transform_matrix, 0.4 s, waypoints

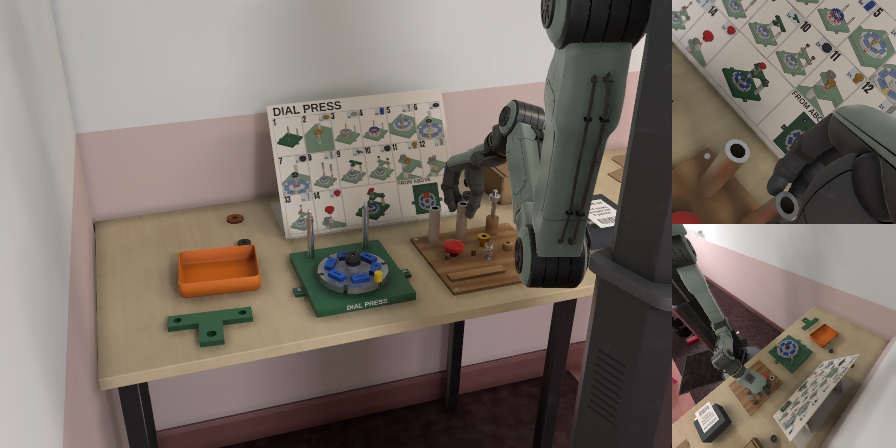R 545 -202 867, 0 0 -100, 100 0 0, 22, tips 19 36 149, 31 78 150, 8 78 150, -13 49 79. Base. Camera -532 768 1588, 76 -45 -47, -52 -85 -1
matrix: 0.001 1.000 0.005 0.545 1.000 -0.001 0.001 -0.202 0.001 0.005 -1.000 0.867; gripper: 0.022; thumb: 0.019 0.036 0.149; index: 0.031 0.078 0.150; middle: 0.008 0.078 0.150; ring: -0.013 0.049 0.079
base: 0.000 0.000 0.000

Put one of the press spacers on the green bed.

gripper: 0.001; thumb: 0.019 0.039 0.148; index: 0.030 0.075 0.150; middle: 0.008 0.070 0.150; ring: -0.013 0.049 0.080
